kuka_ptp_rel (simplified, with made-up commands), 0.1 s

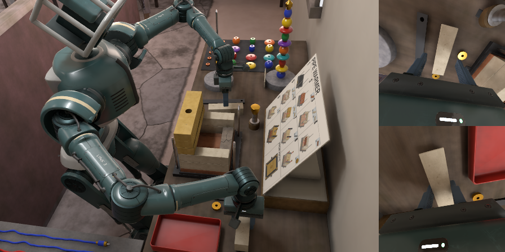R joints 81 44 -93 74 -94 79 -59, 548 -292 20, 0 1 -100, -100 -1 0, 39. L joints 100 56 -112 110 -90 75 -121, 432 261 65, 1 0 -100, 13 -99 0, 69. Torso joints 365. Base. Camera 572 -861 955, -20 71 -68, 98 19 -9

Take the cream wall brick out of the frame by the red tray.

R: PTP_REL {A1 -0.22, A2 -0.07, A3 -0.05, A4 -0.19, A5 -0.07, A6 -0.24, A7 -0.10}
R: GRIP(24.6)
